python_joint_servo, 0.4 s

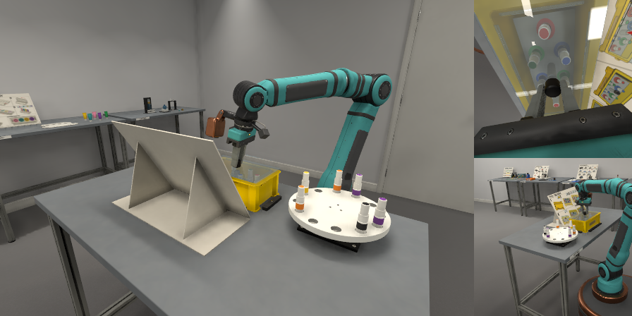R joints 35 -25 121 -10 78 58, 340 -245 118, -1 -20 -98, 100 -3 0, 27. Camera 1023 133 386, -83 -46 -31, -49 87 0
arm.servo_j([0.618, -0.429, 2.104, -0.176, 1.357, 1.012])
arm.gripper.move(0.027)

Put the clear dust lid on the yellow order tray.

arm.servo_j([0.618, -0.429, 2.119, -0.177, 1.341, 1.014])
arm.gripper.move(0.000)
